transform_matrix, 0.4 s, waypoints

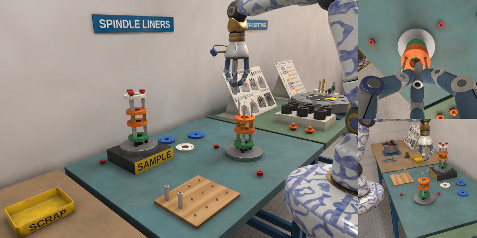R 515 -76 1119, 0 1 -100, 49 -87 -1, 9, tips 0 -11 147, 11 6 146, -12 7 147. Base. Camera -78 755 1289, 71 -64 -29, -68 -73 -4
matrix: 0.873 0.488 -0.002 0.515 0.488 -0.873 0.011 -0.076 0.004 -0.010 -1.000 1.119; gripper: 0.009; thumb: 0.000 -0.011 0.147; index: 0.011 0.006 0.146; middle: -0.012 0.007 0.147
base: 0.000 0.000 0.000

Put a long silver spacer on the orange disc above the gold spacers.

matrix: 0.873 0.487 -0.004 0.520 0.487 -0.873 0.005 -0.106 -0.001 -0.007 -1.000 1.121; gripper: 0.000; thumb: 0.000 -0.007 0.145; index: 0.006 0.004 0.145; middle: -0.006 0.003 0.144
